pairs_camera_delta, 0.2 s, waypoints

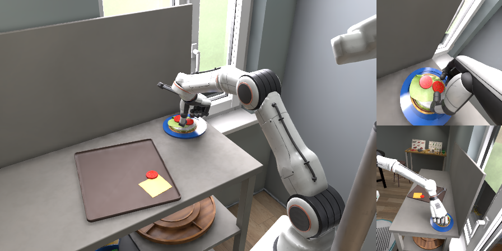R 1 -20 1651, -13 79 60, 49 -48 73, 27, tips 24 32 154, 23 100 156, 9 62 105, -14 57 94, -30 56 85. Camera 907, 2 -84 -54

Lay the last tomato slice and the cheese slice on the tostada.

position x=-4 y=-11 z=-27 rotation rx=-0.1 ry=+0.0 rz=+0.0 thumb thumb_x=+0 thumb_y=+0 thumb_z=+0 index index_x=+0 index_y=+0 index_z=+0 middle middle_x=+0 middle_y=+0 middle_z=+0 ring ring_x=+0 ring_y=+0 ring_z=+0 little little_x=-1 little_y=+0 little_z=+0
